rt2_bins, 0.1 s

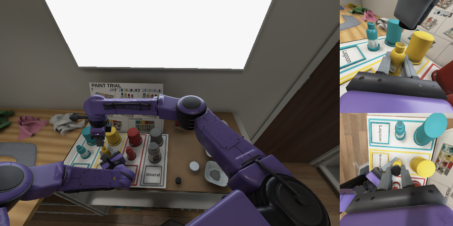R 574 80 160, 5 27 -96, 96 -27 -2, 26. L 578 88 63, 94 25 -24, 26 -97 0, 32. Base. Camera 122 -38 683, 63 -34 -70, -47 -88 0

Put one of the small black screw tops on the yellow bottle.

0 128 129 121 128 128 128 211 128 128 128 128 128 128 190 128 128 128
